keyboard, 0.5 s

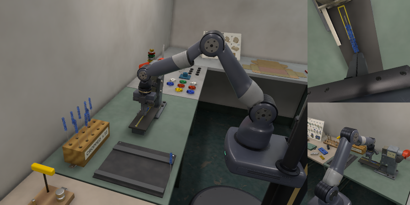R -14 595 1024, 1 100 0, 96 -1 -29, 1. Base. Camera 660, 3 46 89, 100 -6 0

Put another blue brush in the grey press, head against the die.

> d2 f5 w14 x1
